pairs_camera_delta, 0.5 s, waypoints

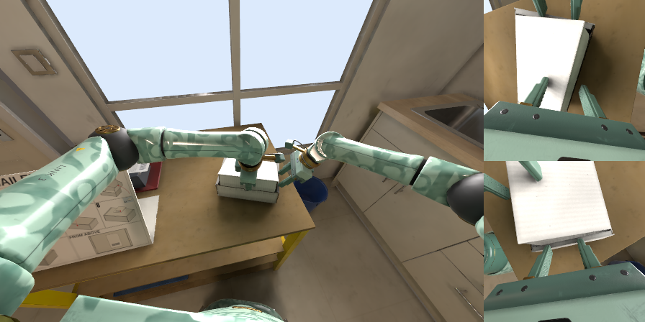R 154 66 629, -50 54 68, 16 -71 68, 50. L 30 63 583, 5 48 87, -16 87 -47, 60. Base. Camera 1387, 0 -69 -72

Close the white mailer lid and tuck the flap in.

R: position x=+0 y=+7 z=+6 rotation rx=-0.3 ry=+0.6 rz=-0.6 grip=+1 | L: position x=-2 y=+29 z=+15 rotation rx=-8.3 ry=-1.1 rz=+1.2 grip=+9 | base forward=+0 left=+0 turn_left=+0.0
